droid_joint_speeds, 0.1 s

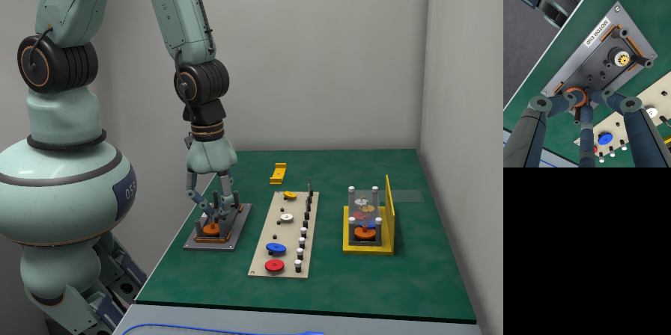R joints 27 27 133 11 15 -42, 299 -164 56, 0 0 -100, 100 7 0, 14, tips 0 -15 146, 13 8 147, -13 7 147. Torso joints 291. Base. Camera 426 -980 475, -6 92 -38, 100 3 -8

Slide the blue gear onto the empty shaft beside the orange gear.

[0.00, 0.00, 0.00, 0.00, 0.00, 0.00, 0.90, 0.000, 0.000, 0.000, 0.000, 0.000, 0.000, 0.000, 0.000, 0.000, 0.000, 0.000, 0.000, 0.00]
